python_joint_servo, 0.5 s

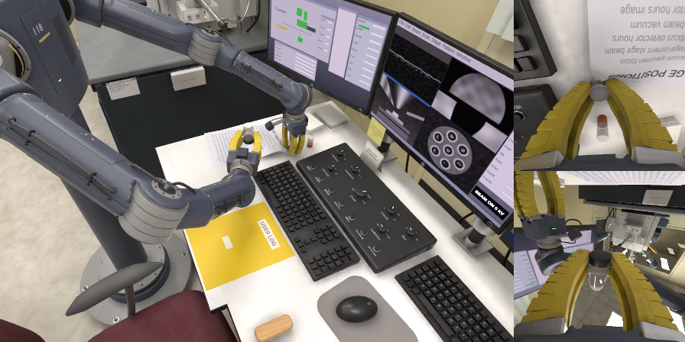R joints 68 33 -115 86 -124 -46 -147, 580 4 899, 17 99 0, -99 17 0, 33. L joints 67 4 -85 33 98 -86 74, 746 99 750, 1 0 -100, -32 95 0, 22. Camera 565 -848 1616, 3 69 -72, 100 -5 0
right.servo_j([1.186, 0.579, -2.009, 1.499, -2.166, -0.810, -2.566])
right.gripper.move(0.033)
left.servo_j([1.161, 0.066, -1.479, 0.569, 1.717, -1.495, 1.293])
left.gripper.move(0.022)

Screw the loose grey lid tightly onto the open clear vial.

right.gripper.move(0.001)
left.servo_j([1.245, 0.088, -1.745, 0.634, 1.926, -1.404, 1.325])
left.gripper.move(0.002)
